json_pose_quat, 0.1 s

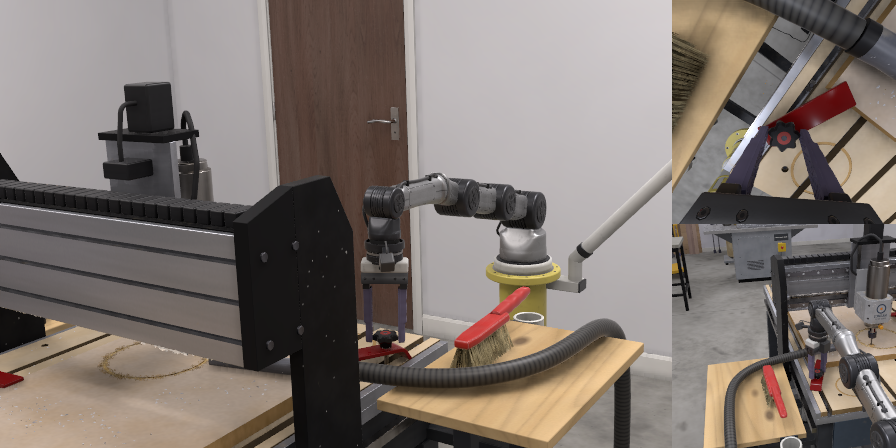R 656 30 926, 4 0 -100, 50 -87 2, 45. Camera 1885 839 1468, -79 -58 -22, -58 81 -5
{"arm": {"position": [0.656, 0.030, 0.926], "rotation": [0.007, 0.966, 0.259, 0.020], "gripper": 0.045}}

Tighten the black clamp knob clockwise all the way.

{"arm": {"position": [0.658, 0.030, 0.927], "rotation": [0.002, 0.991, 0.131, 0.029], "gripper": 0.036}}
